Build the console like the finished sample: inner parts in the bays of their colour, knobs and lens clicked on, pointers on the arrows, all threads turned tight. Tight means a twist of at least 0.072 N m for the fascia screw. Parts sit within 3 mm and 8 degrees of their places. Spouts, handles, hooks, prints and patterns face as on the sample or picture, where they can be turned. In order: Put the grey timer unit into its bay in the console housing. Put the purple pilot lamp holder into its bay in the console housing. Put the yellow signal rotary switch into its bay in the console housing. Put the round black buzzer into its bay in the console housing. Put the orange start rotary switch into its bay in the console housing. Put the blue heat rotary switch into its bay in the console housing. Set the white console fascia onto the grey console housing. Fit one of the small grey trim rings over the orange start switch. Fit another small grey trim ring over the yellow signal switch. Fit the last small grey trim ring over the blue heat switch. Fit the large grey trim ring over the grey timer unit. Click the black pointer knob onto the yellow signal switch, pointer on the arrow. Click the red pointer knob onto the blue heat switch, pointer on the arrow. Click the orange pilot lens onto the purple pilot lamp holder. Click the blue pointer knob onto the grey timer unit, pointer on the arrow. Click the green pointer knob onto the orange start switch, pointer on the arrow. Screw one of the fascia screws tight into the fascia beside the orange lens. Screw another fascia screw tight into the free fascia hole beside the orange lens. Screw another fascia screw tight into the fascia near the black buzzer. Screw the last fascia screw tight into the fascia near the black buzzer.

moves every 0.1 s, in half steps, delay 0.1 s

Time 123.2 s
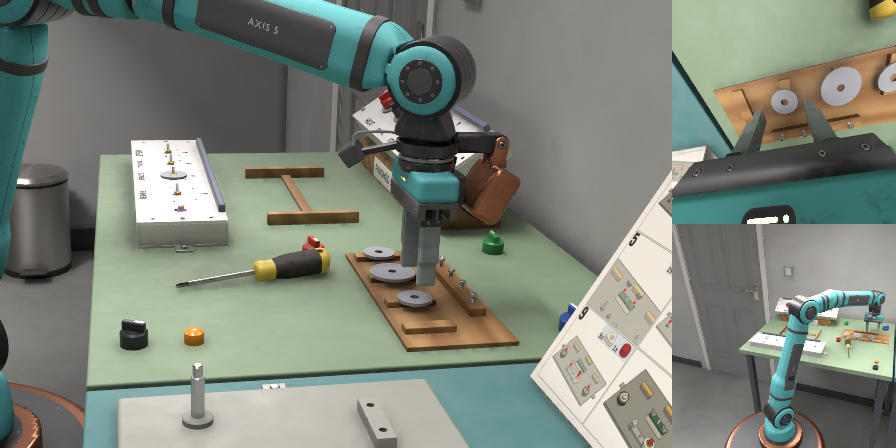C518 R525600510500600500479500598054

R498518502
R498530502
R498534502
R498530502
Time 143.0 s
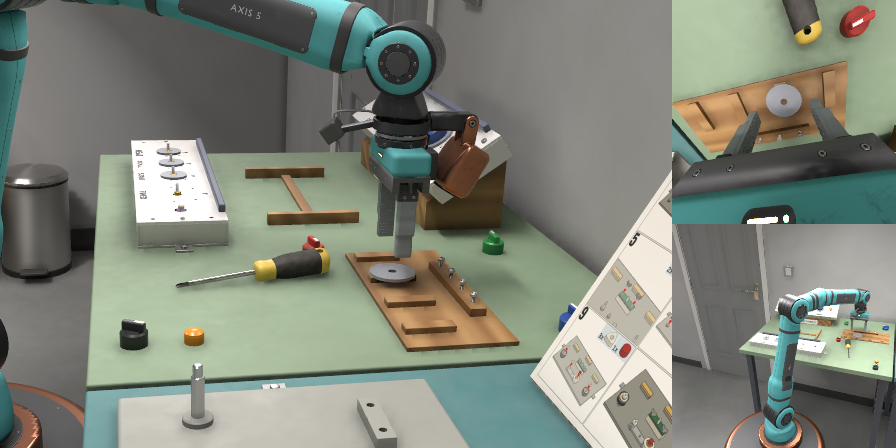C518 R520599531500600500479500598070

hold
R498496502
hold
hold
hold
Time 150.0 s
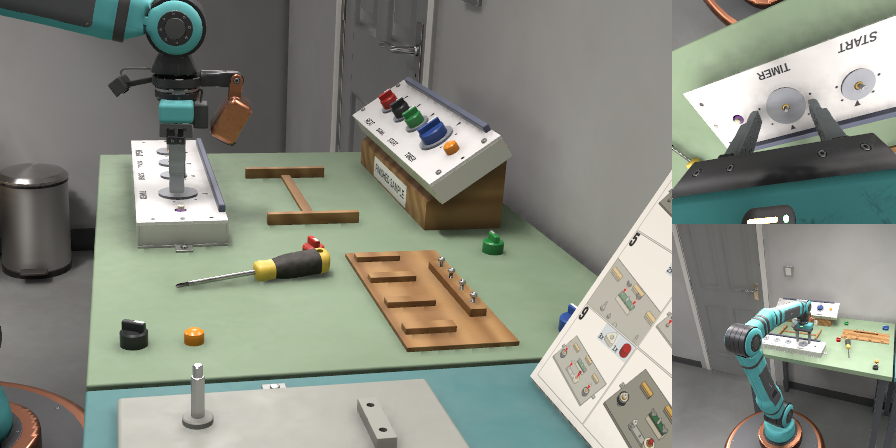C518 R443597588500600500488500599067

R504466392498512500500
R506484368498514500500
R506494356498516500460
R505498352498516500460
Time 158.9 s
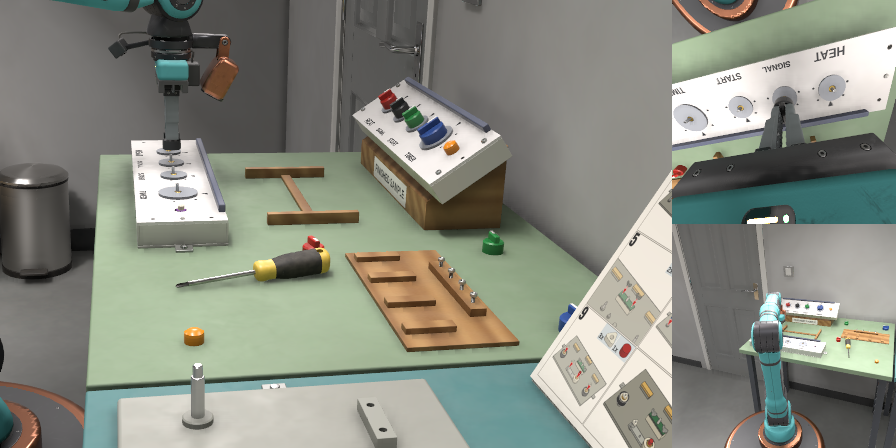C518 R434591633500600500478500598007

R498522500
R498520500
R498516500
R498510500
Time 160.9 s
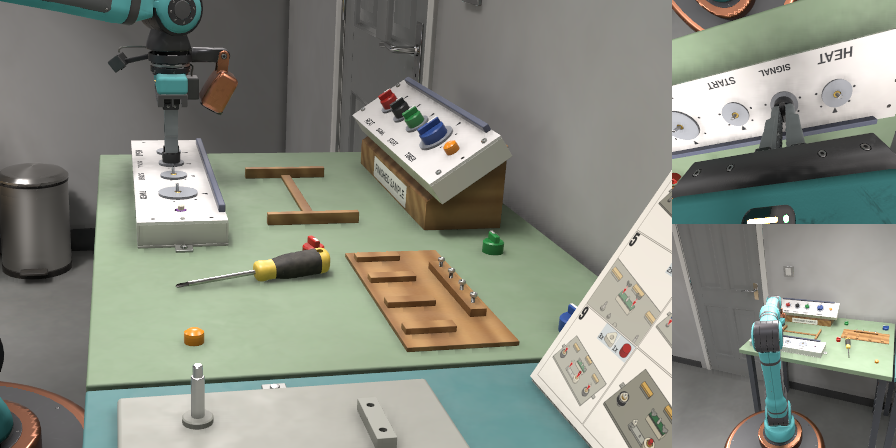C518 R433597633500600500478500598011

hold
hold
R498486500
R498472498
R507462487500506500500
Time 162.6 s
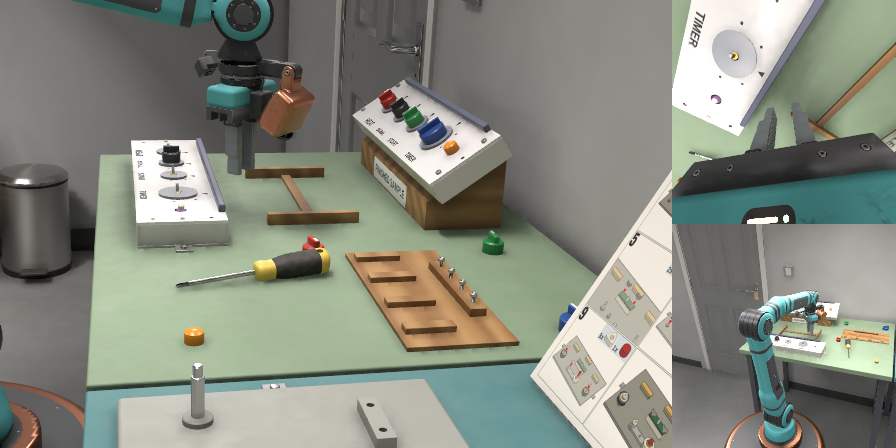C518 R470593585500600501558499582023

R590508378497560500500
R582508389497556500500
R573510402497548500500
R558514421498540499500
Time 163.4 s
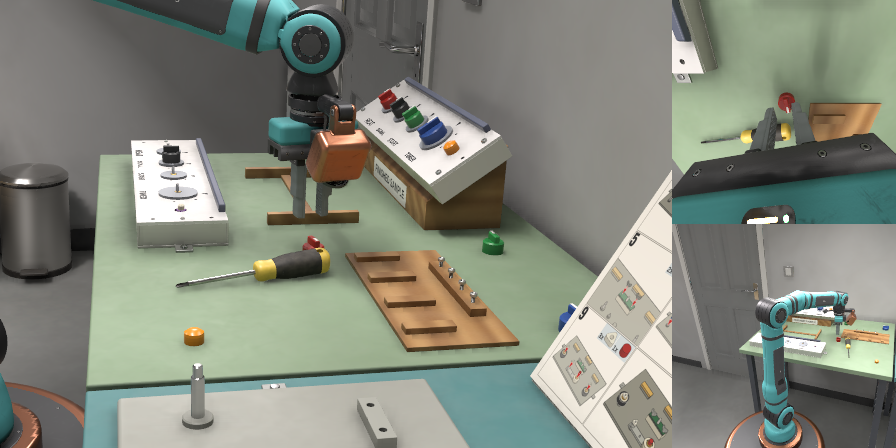C518 R493598554500600501591500542023

R500504500
hold
hold
hold
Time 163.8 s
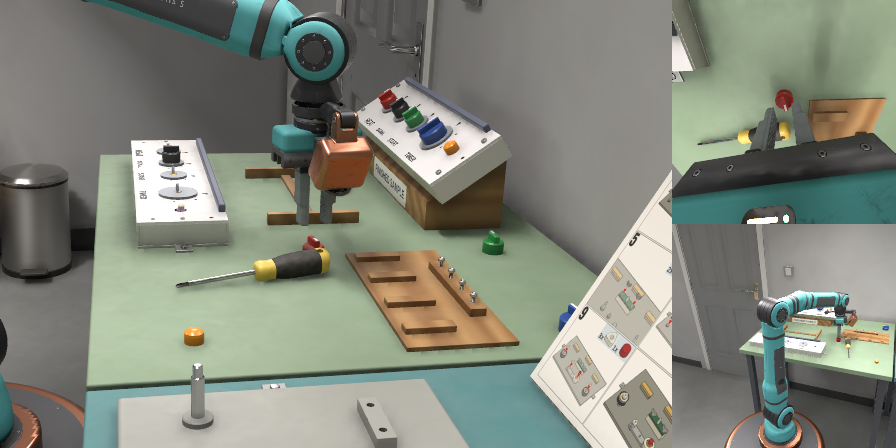C518 R494599553500600500592500540023

R498508499500496500500
R498518499500494500500
R498530499500492500500
R499536502500492500500
R497532501
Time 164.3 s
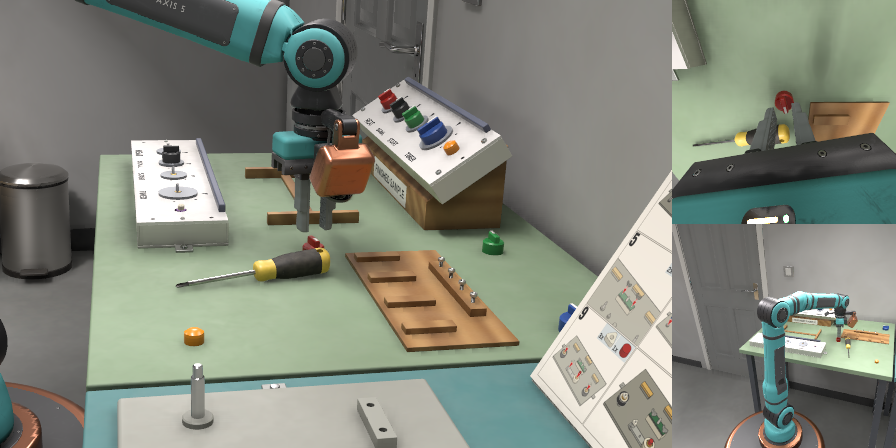C518 R494603553500600500590500543023

R499522502
R497510501
R497504501
hold
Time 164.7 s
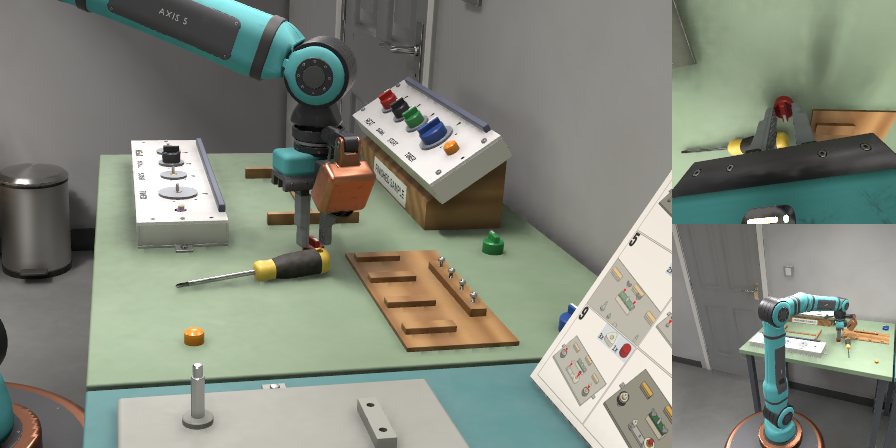C518 R494607553500600500589500545023

R498500499500500500477
hold
hold
hold
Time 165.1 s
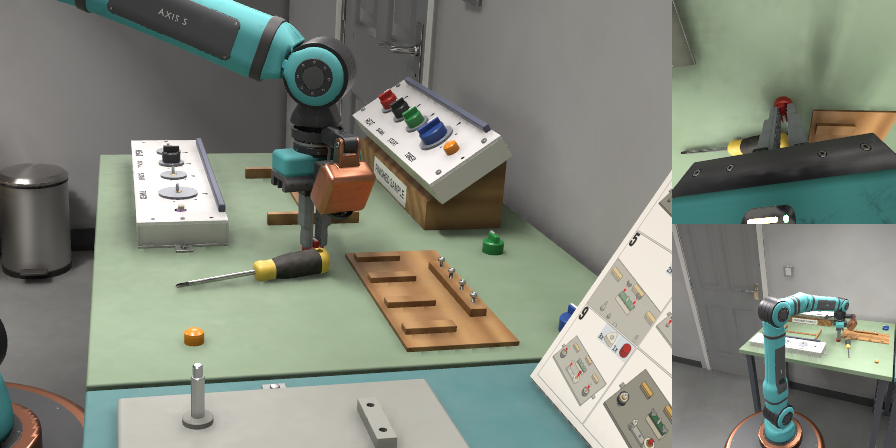C518 R494607553500600500589500545007

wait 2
R497486501
R497468501
R495434506500498500500
R492406512501496498500
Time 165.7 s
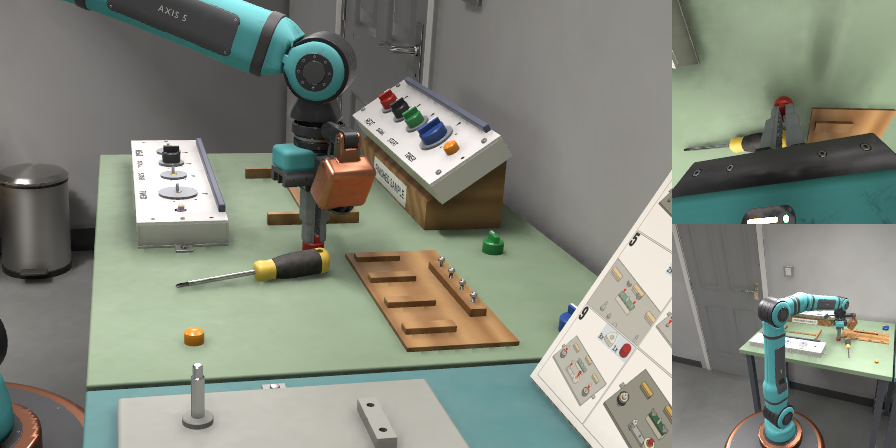C518 R494603554500600500589500545007

R481390529501490498500
R468396544500482500500
R450426573500472500500
R437456595500464500500
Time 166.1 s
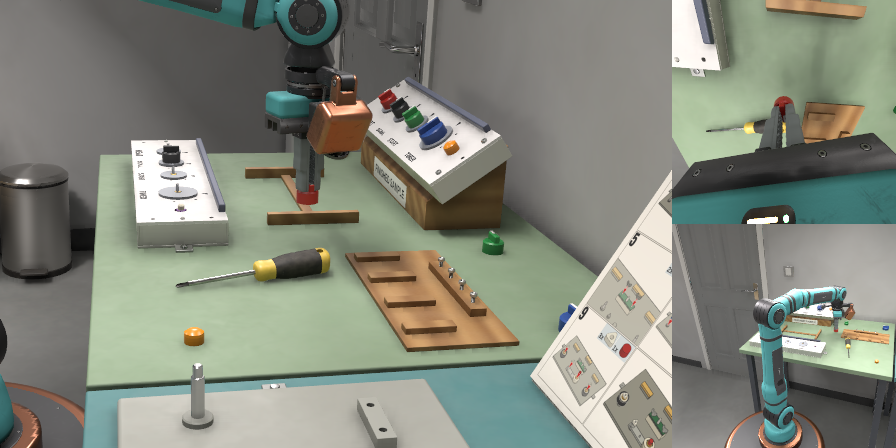C518 R490585561500600500585500553007

R422484616500456500500
R415494626502452501500
R409498633502450501500
R411498634501448501500
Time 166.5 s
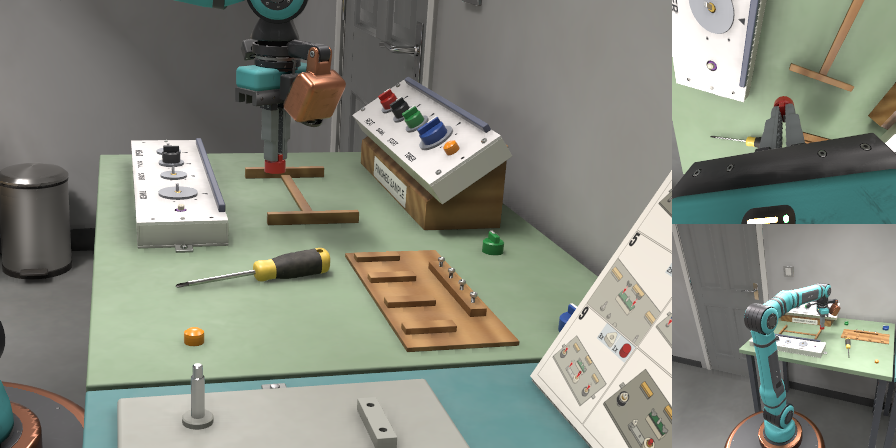C518 R476584582500600499567501574007

R411498634503448500500
R409500635503448500500
R408500635503448501500
R409500635501448502500
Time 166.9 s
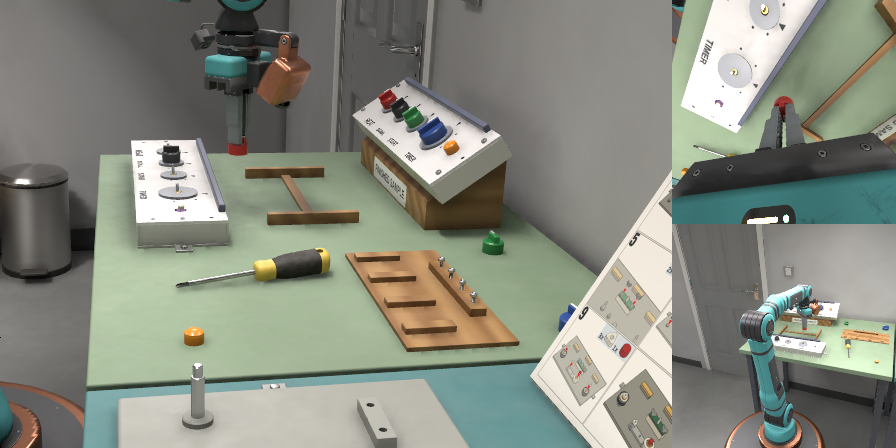C518 R462583602500600499544501590007

R410498633503448501500
R410498632503450501500
R410498633502450501500
R412500632502450502500
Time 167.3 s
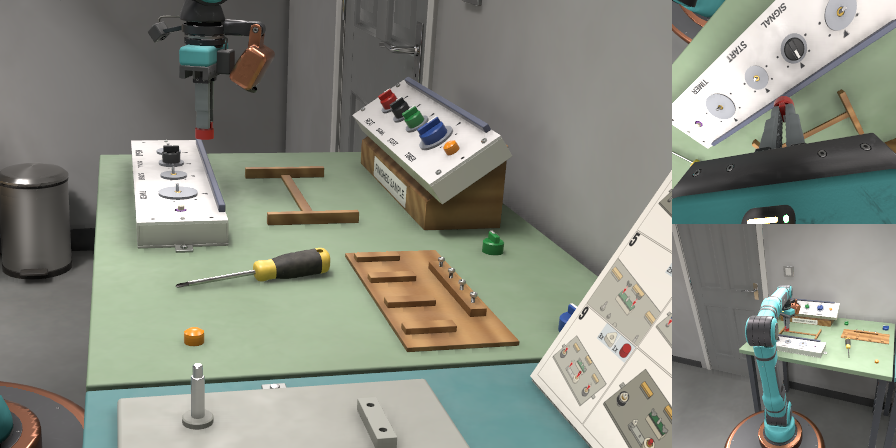C518 R445583628500600499510501599007

R418504621502454502500
R429510608502460500500
R444524581502468500500
R460534558502478500500
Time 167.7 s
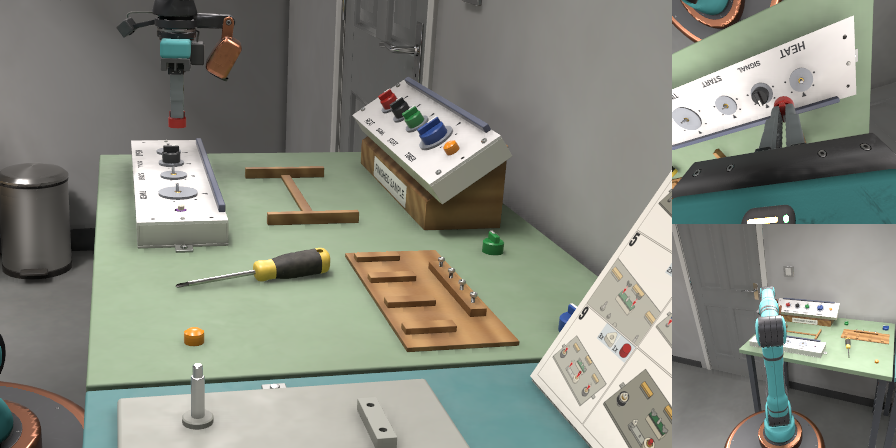C518 R433584646501600499487501599007

R477536533502488502500
R489530516502494500500
R497518505
hold
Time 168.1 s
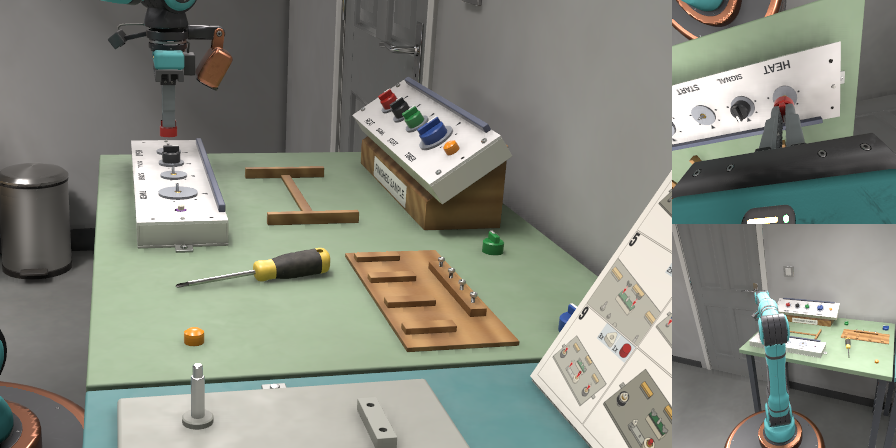C518 R429591652500600500479500598007

hold
hold
R498506500
R498514500
R498520502
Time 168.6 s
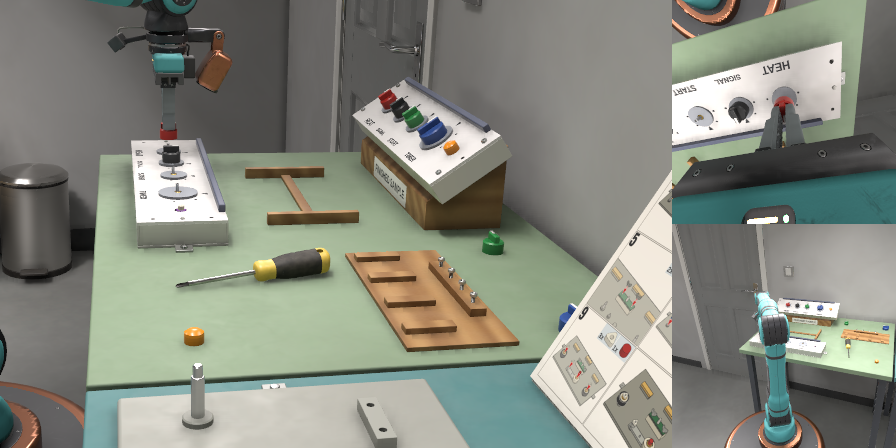C518 R429591652500600500479500598007

R498522502
R498520500
R498516500
R498510500
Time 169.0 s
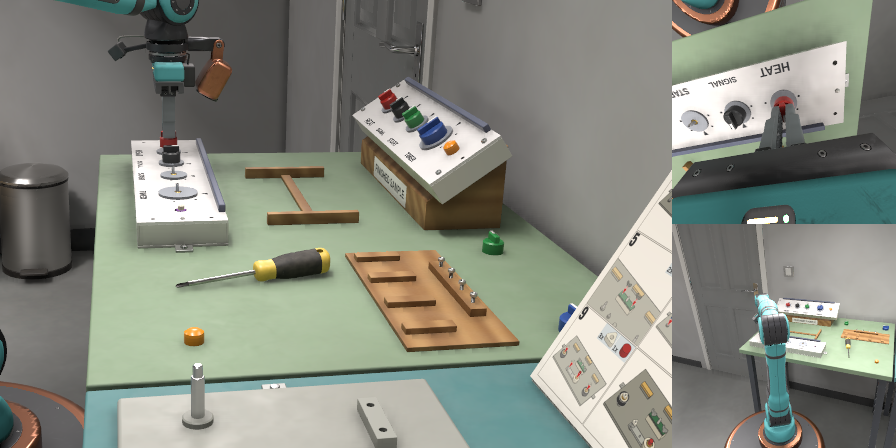C518 R429595652500600500479500598007

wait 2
R498510500
R498518500
R498524500
R498530500
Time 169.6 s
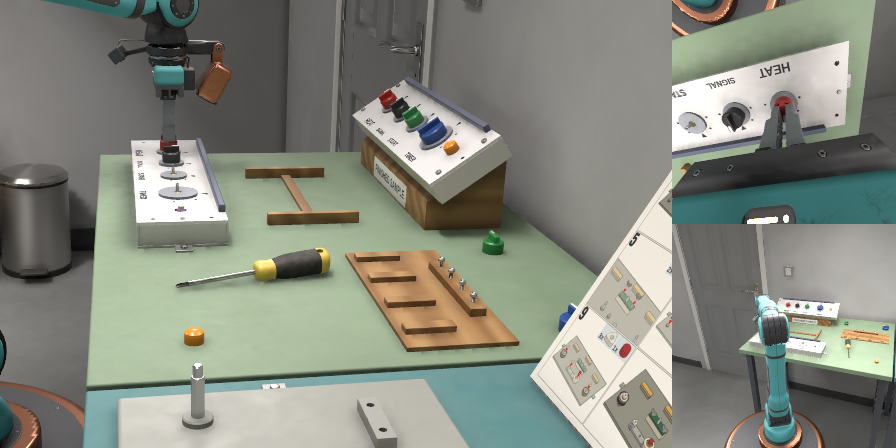C518 R429596652501600500479500598007

R498530500
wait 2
R498520500
R498512500
R498506500
R498500500
hold
R498498500500500500510
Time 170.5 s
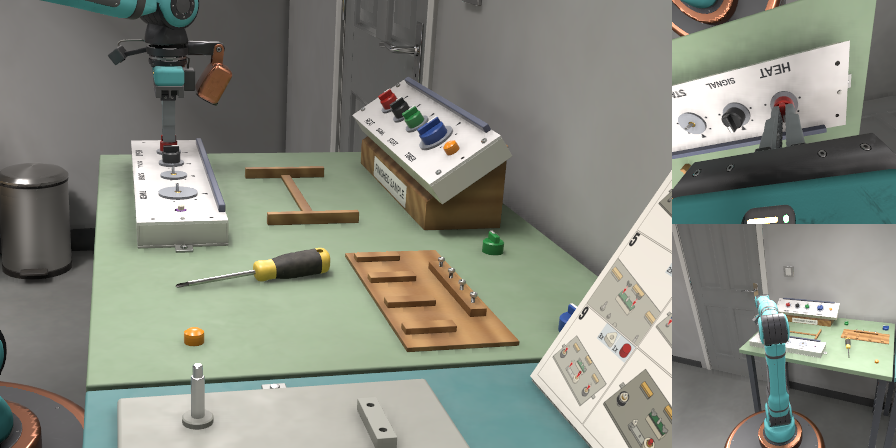C518 R429597652500600500479500598007

hold
hold
hold
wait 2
R498486500
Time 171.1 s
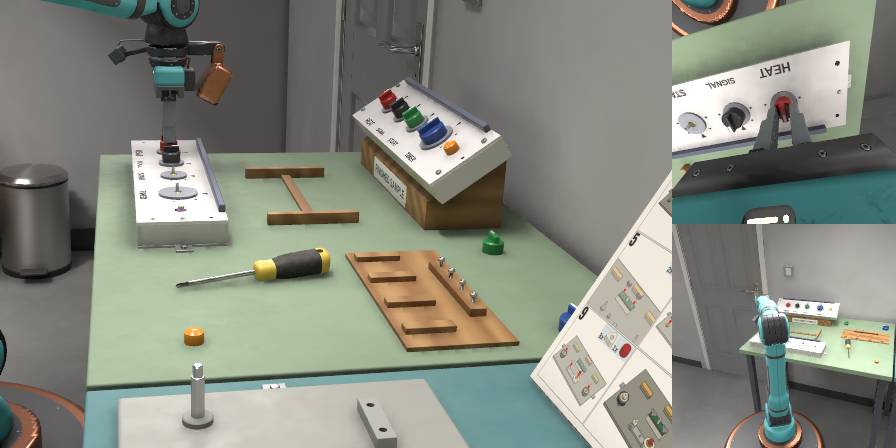C518 R429597652500600500479500598017

R498474498
R501462484
R506462462
R512474425
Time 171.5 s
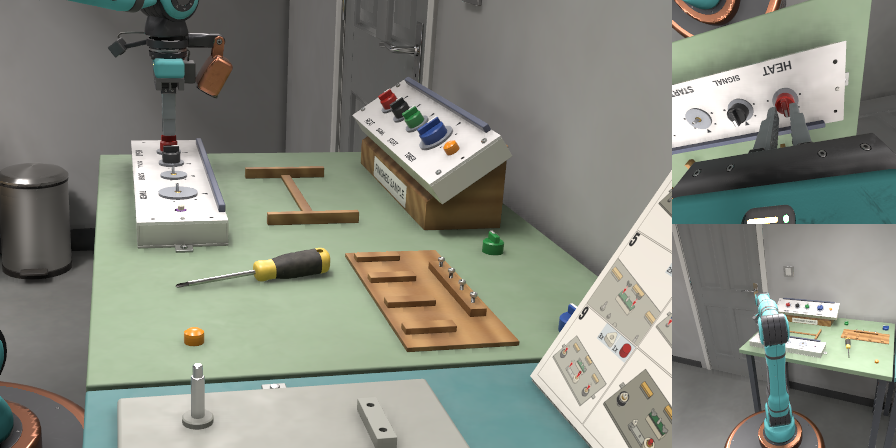C518 R430592650500600500478500598017

R520486390
R526498362
R529504351498500500519
R529508351498500500500
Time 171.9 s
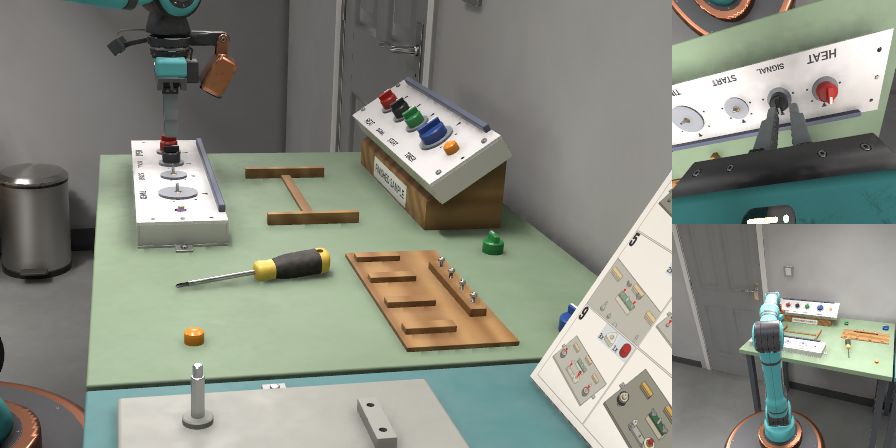C518 R433590632500600501479499598017

R528508353
R527508357
R527506357
R527506357
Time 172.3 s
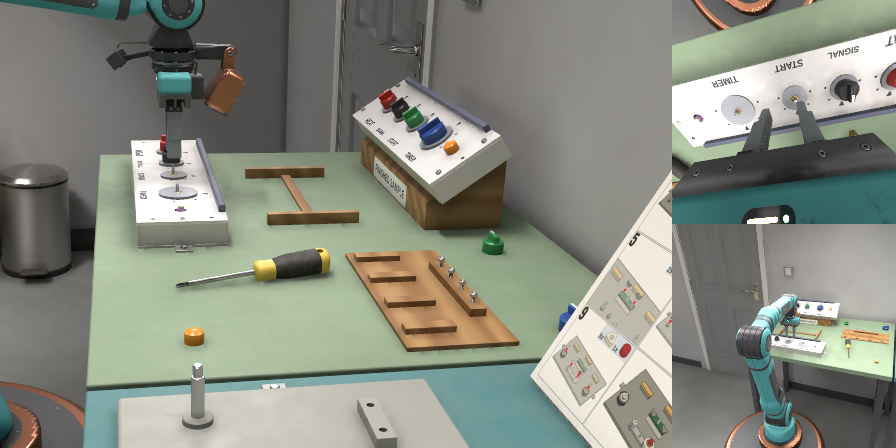C518 R439592603500600501479499598036

R527508357
R527508357
R527508357
R527508357
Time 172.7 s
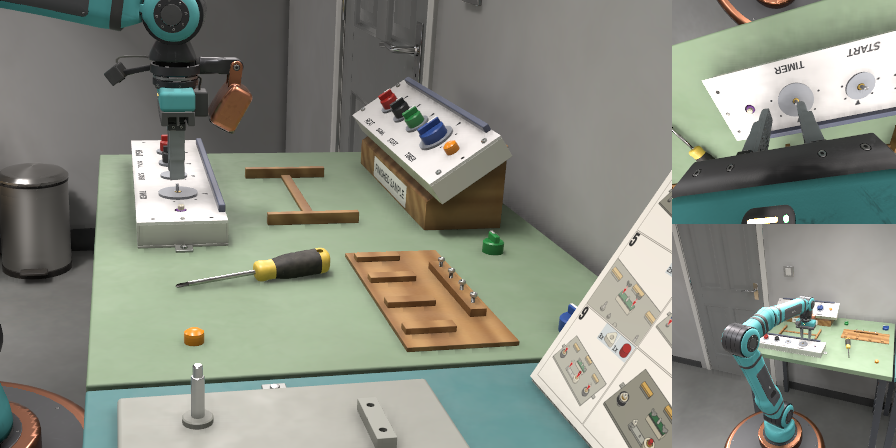C518 R444593579500600501479499598036

R529508351
R529508347
R532508343
R530508343
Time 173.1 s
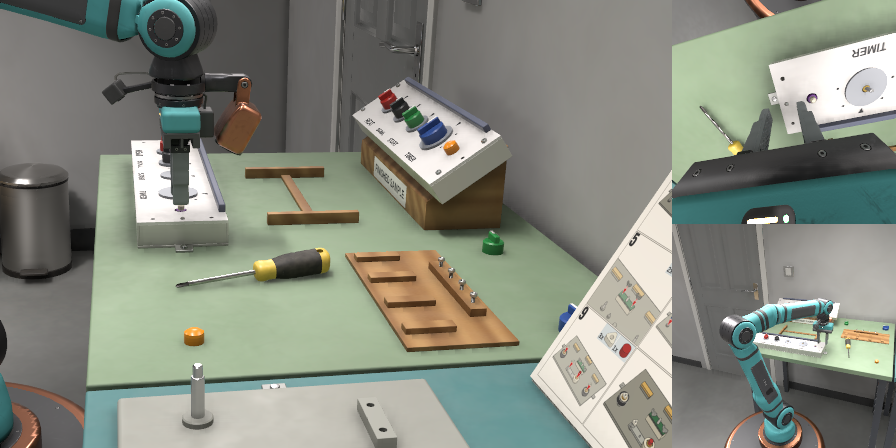C518 R450595553500600501479499598036

R531508341
R531508341
R531508341
R530508343
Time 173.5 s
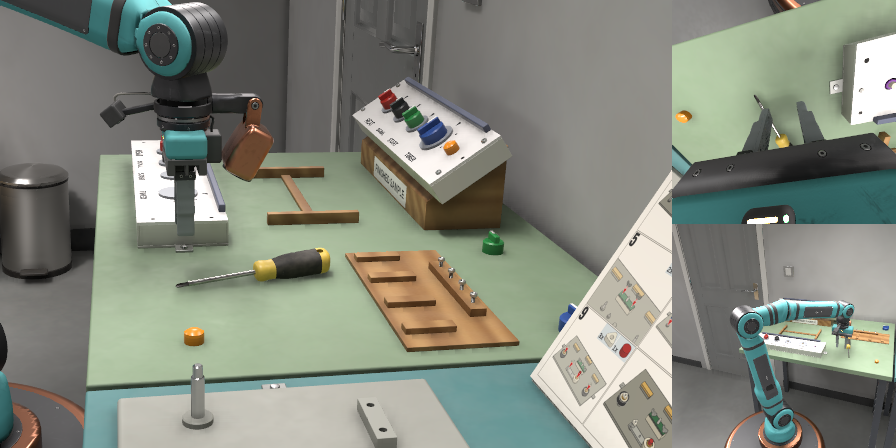C518 R455596525500600501479499598036

R530510343
R529510349
R527510358
R523510378
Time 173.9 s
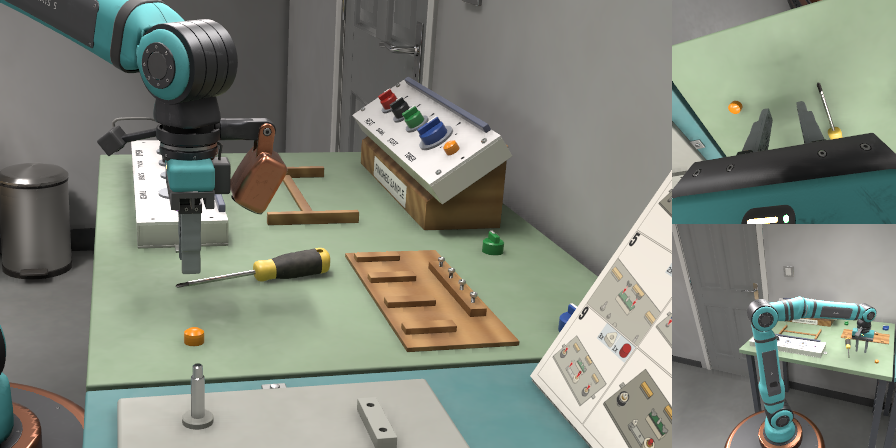C518 R460598502500600501479499598036

R519514402
R514518425
R510520455
R505516477
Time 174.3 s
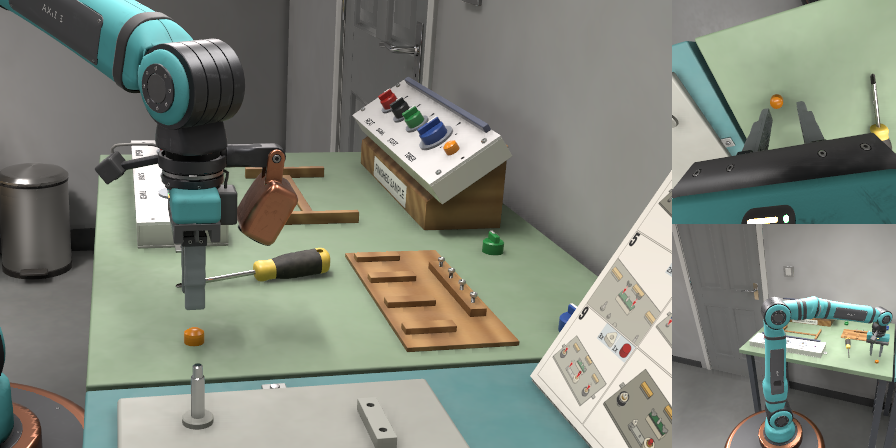C518 R463602484500600501479499598036

R501508494
hold
hold
hold
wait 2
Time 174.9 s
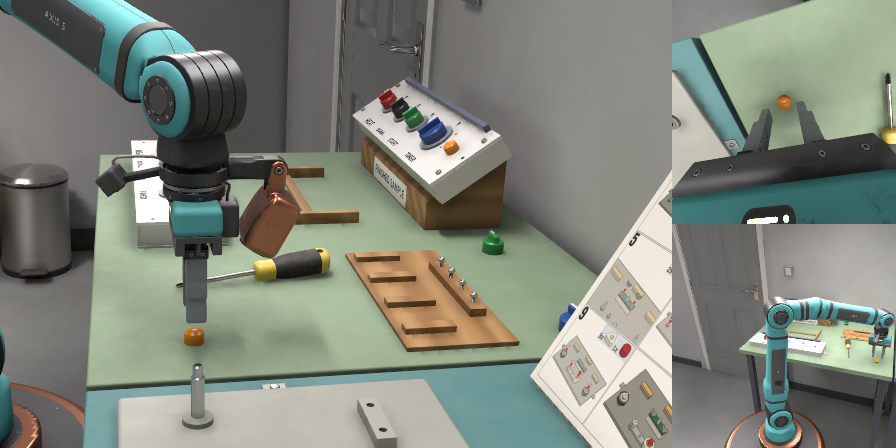C518 R464603483500600500479500598036

R499498504
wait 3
R498506502
R498518502
R498530502
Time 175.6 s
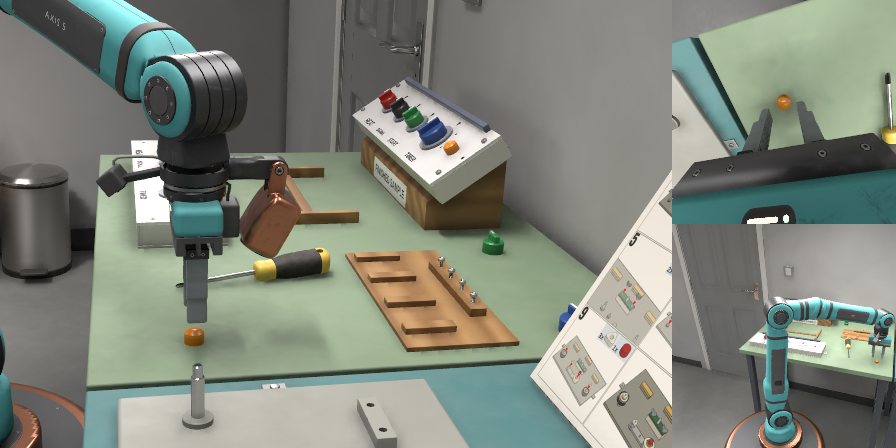C518 R464604483500600500479500598036

R500536502
R497530503
R497522503
R498510502
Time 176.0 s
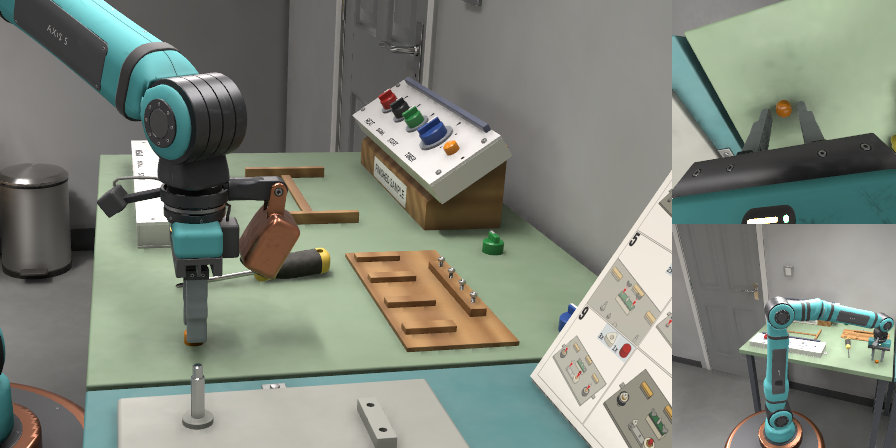C518 R464610483500600500479500598036

hold
hold
R500496502500500500464
hold
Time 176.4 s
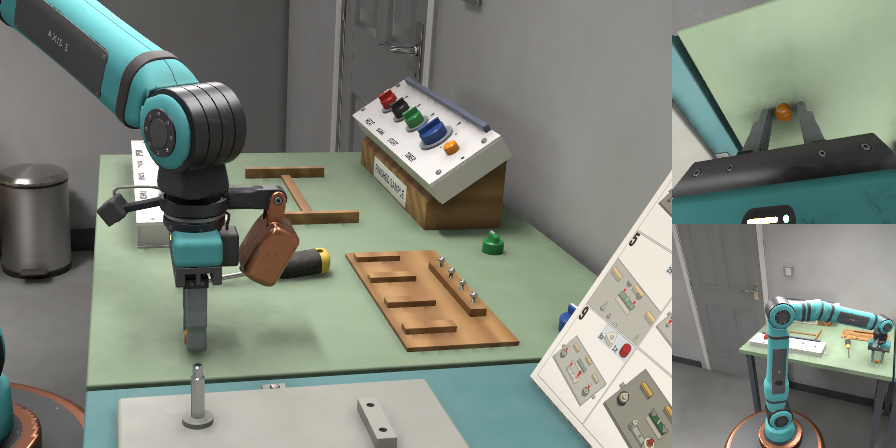C518 R464611483500600500479500598036

hold
R497498503
hold
hold
hold
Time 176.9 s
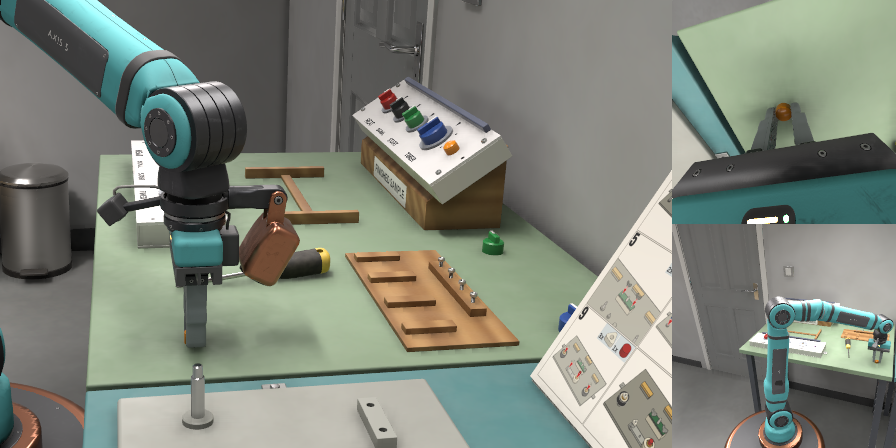C518 R464611483500600500479500598020

R499486504
R498474510
R493464533
R486462563
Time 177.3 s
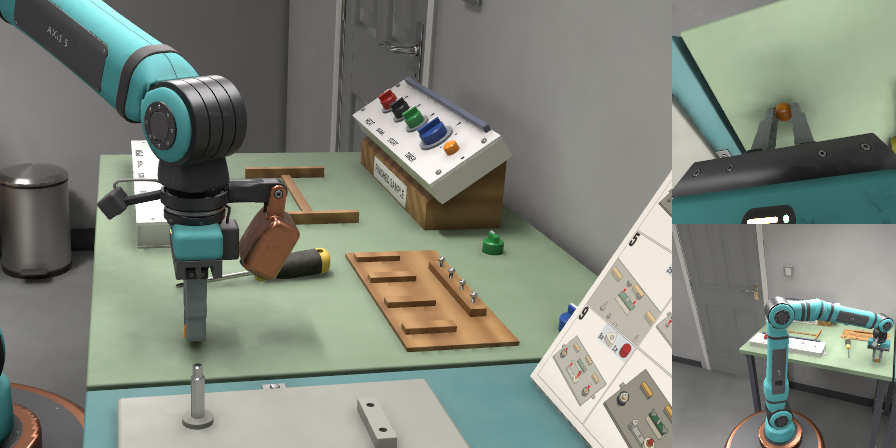C518 R463608485500600500479500598020

R480464602500502500500
R474468627
R471472643500504500500
R471476647
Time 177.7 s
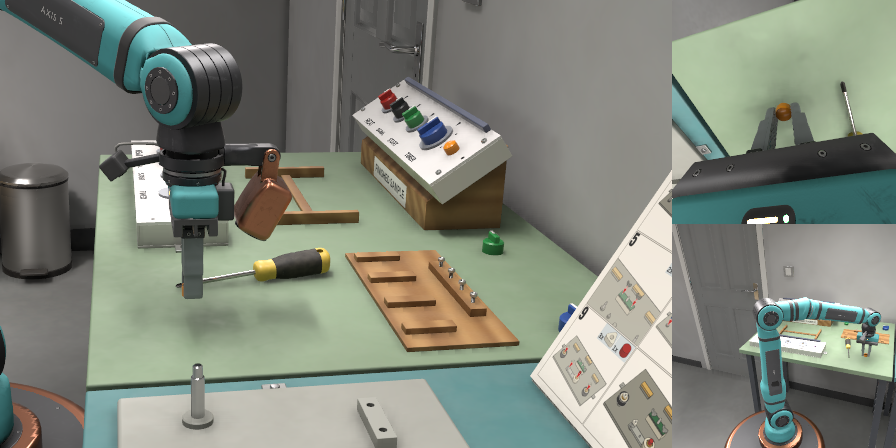C518 R460603501500600500479500598020

R471476649
R470476649502502498500
R470476649
R471476649502504500500
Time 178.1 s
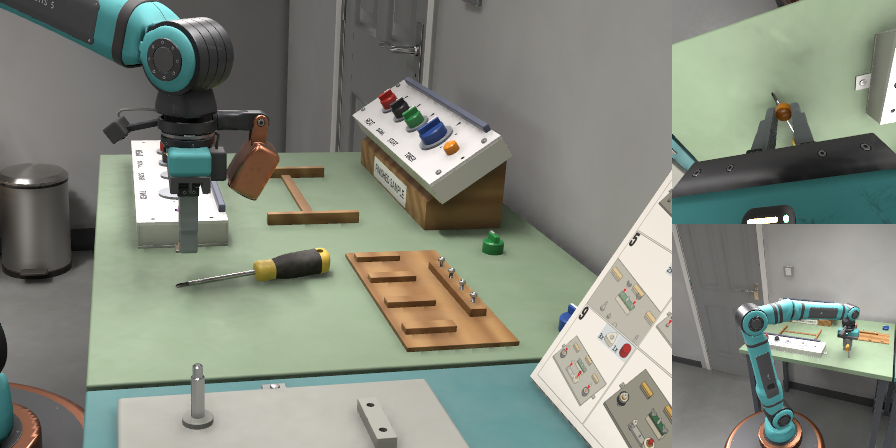C518 R455599527500600499481501598020

R472476647
R471478643502504500500
R472480631
R475484615
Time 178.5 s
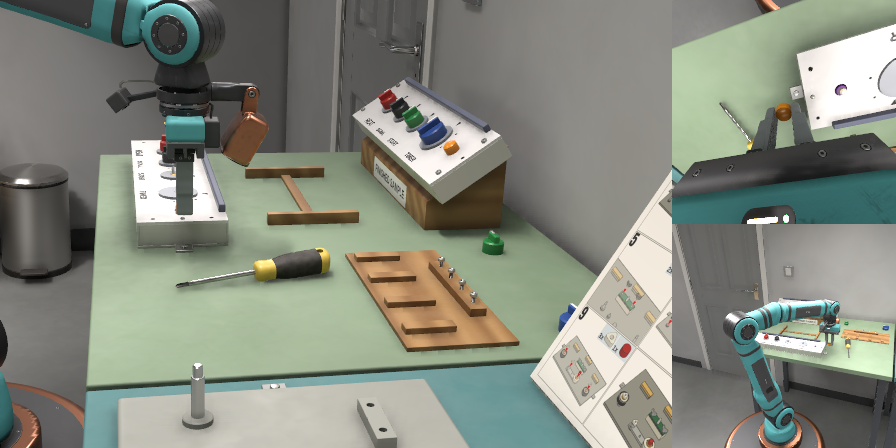C518 R451595552500600499483501599020

R482494594
R485502575502502500500
R492508549
R493512527
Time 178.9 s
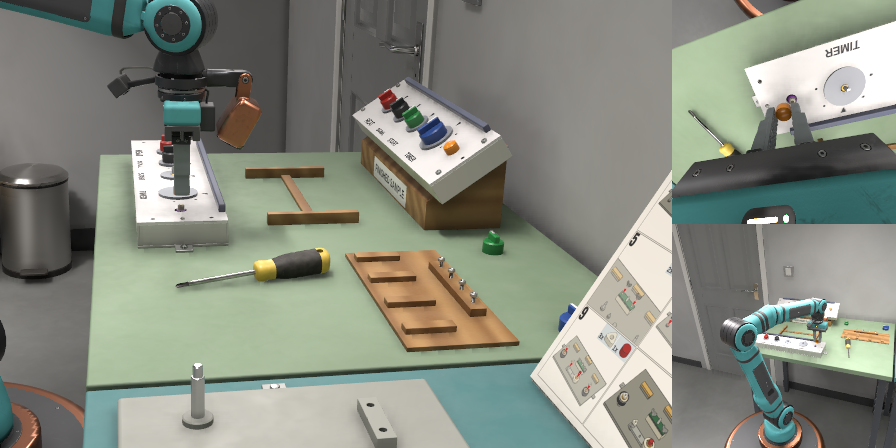C518 R447595570500600499484501599020

hold
R497504504
hold
hold
R498506500
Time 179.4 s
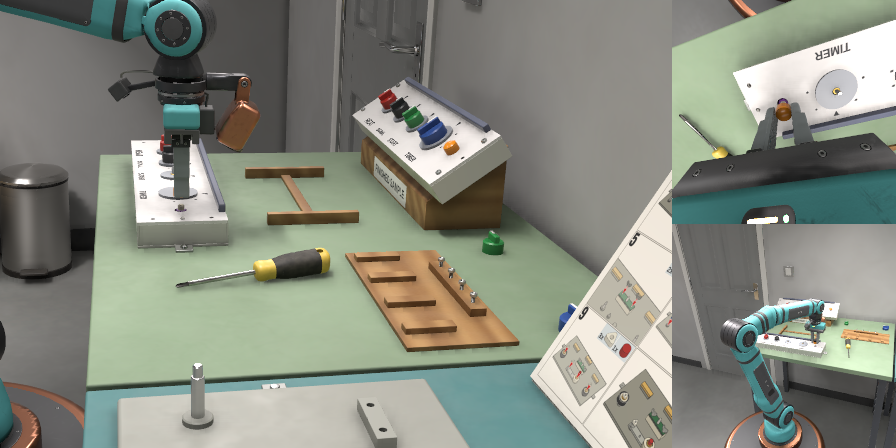C518 R447596571500600500484500599020

R498514500
R498520500
R498520500
R498518500
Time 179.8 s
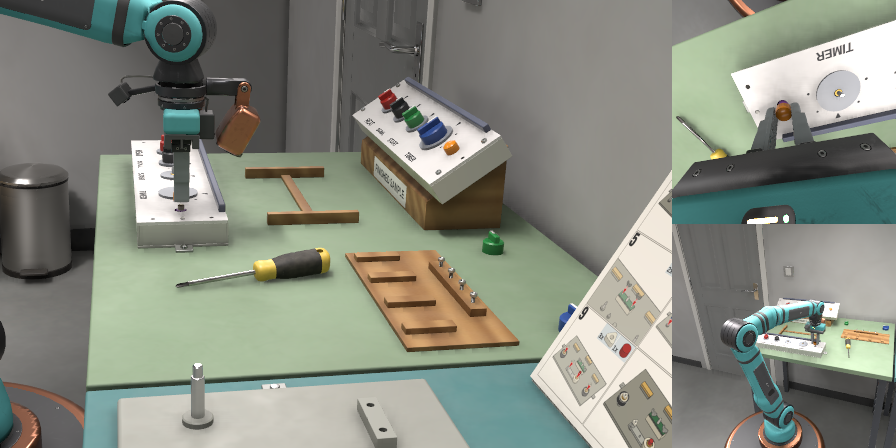C518 R447599571500600500484500599020

R498514500
R498510500
hold
hold
